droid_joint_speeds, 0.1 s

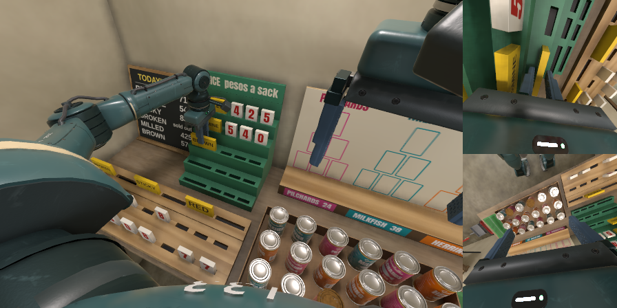R joints 123 16 -81 107 -54 97 -84, 288 3 471, 0 0 -100, 0 100 0, 110. L joints 59 57 -56 72 72 -91 110, 513 446 171, 1 0 -100, -99 -17 -1, 22. Torso joints 491. Base. Head 34 43. Camera 98 47 624, 60 41 -68, 56 -83 0

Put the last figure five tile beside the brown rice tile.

[0.01, 0.00, 0.01, -0.01, 0.01, 0.01, 0.00, 0.00, 0.30, 0.13, -0.22, 0.09, 0.19, -0.11, 0.04, 0.74, -0.005, 0.000, 0.000, 0.00, 0.00, 0.00]
